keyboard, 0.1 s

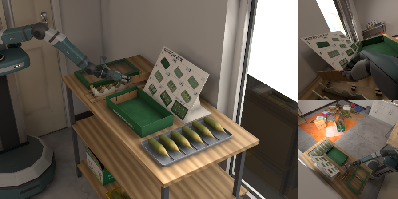R -125 1250 2212, 78 42 45, 53 -7 -85, 0, tips 16 41 124, 21 55 125, 5 54 124. Base. Camera 2199, 0 54 84, 100 0 0

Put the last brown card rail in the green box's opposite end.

> a2 r15 w5
